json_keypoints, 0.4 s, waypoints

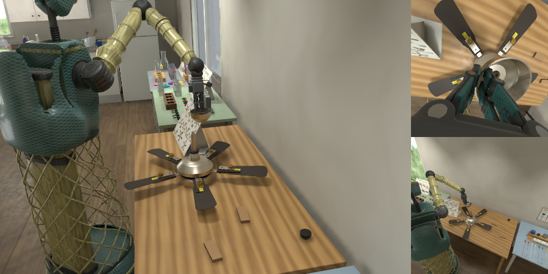R 385 -615 1115, -15 -11 -98, -78 -59 19, 9. Base. Camera -1208 -1509 1708, 81 44 -39, 46 -89 -4
{"arm": {"points": [402.6, -601.3, 1232.8, 396.4, -606.2, 1112.2, 373.6, -623.5, 1117.6]}, "base": [0.0, 0.0, 0.000]}

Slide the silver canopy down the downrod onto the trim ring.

{"arm": {"points": [311.4, -639.2, 1219.3, 297.8, -641.5, 1099.7, 278.6, -645.7, 1103.6]}}
